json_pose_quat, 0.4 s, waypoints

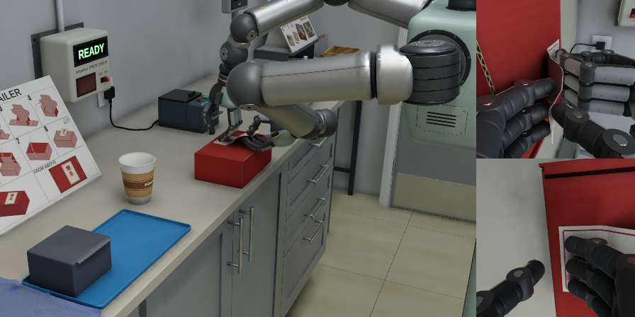R 667 -86 1000, 18 1 -98, -98 -4 -18, 19, tips 0 -20 145, 23 17 146, 0 17 147, -23 18 146. L 564 -84 1011, 92 -20 -34, 33 -10 94, 0, tips 0 5 143, 23 -9 146, 0 -11 145, -23 -10 146. Base. Camera -88 1413 1598, 39 -84 -37, -90 -43 2
{"right": {"position": [0.667, -0.086, 1.000], "rotation": [0.067, -0.717, 0.691, -0.062], "gripper": 0.019, "thumb": [0.000, -0.020, 0.145], "index": [0.023, 0.017, 0.146], "middle": [0.000, 0.017, 0.147], "ring": [-0.023, 0.018, 0.146]}, "left": {"position": [0.564, -0.084, 1.011], "rotation": [0.441, 0.645, 0.506, 0.366], "gripper": 0.000, "thumb": [0.000, 0.005, 0.143], "index": [0.023, -0.009, 0.146], "middle": [0.000, -0.011, 0.145], "ring": [-0.023, -0.010, 0.146]}, "base": [0.000, 0.000, 0.000]}

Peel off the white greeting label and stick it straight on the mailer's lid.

{"right": {"position": [0.668, -0.086, 0.997], "rotation": [0.067, -0.714, 0.694, -0.066], "gripper": 0.021, "thumb": [0.000, -0.019, 0.145], "index": [0.023, 0.019, 0.147], "middle": [0.000, 0.019, 0.148]}, "left": {"position": [0.564, -0.085, 1.010], "rotation": [0.439, 0.646, 0.505, 0.366], "gripper": 0.013, "thumb": [0.000, 0.014, 0.144], "index": [0.023, -0.018, 0.147], "middle": [0.000, -0.020, 0.146], "ring": [-0.023, -0.023, 0.147]}}
